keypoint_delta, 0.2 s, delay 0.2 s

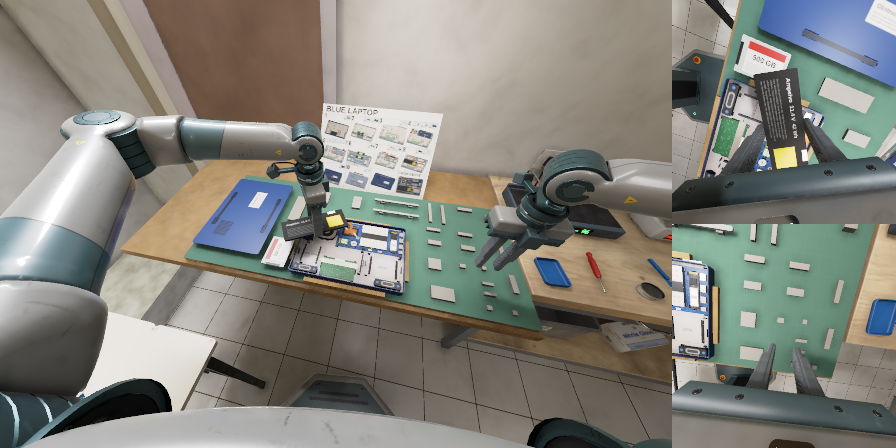R 376 481 287, 0 100 0, 98 0 -22, 31. L -65 510 446, 0 100 0, -30 0 95, 72. Base. Camera 599, 0 76 65, 100 0 0

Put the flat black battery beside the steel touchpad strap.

R500500500 L528501450532500500469500501 B500500500
